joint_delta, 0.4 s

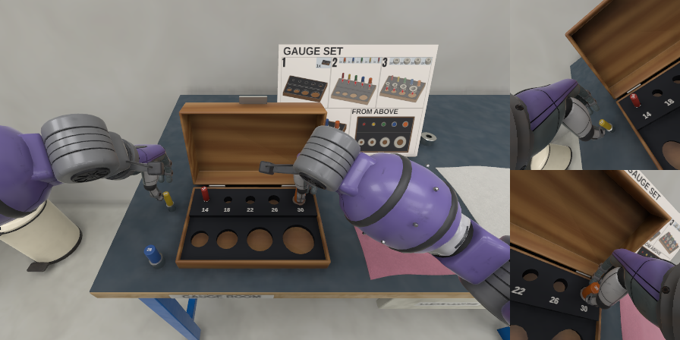R joints 71 32 -53 118 20 -102 67, 509 -105 880, -1 -1 -100, 98 -21 0, 15, tips 15 26 125, 21 59 125, 3 55 126, -12 52 122. L joints 96 62 -78 124 -137 72 -113, 500 201 906, 0 0 -100, -100 0 0, 34, tips 15 -22 124, 22 -71 126, 3 -71 125, -12 -72 122. Torso joints 409. Base. Head 0 46. Camera 175 0 1291, 70 0 -72, 0 -100 0

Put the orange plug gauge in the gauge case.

R500500500500500500500504t500498500i500501500m500502500r500503500 L500500500500500500500499t500500500m500500500r500500500 B500500500 E500500
